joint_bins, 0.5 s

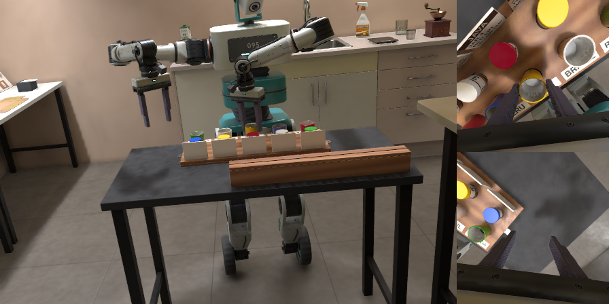R joints 117 76 -106 107 99 -98 3, 401 -399 183, 0 0 -100, 47 -88 0, 74. L joints 104 0 -106 105 105 -73 63, 291 -47 76, -8 6 -99, -60 -80 0, 57. Torso joints 357. Base. Camera 1979 -220 642, -93 4 -36, 8 99 -10

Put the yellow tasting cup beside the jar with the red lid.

128 128 128 128 128 128 128 148 124 126 124 127 123 131 129 148 128 128 128 128
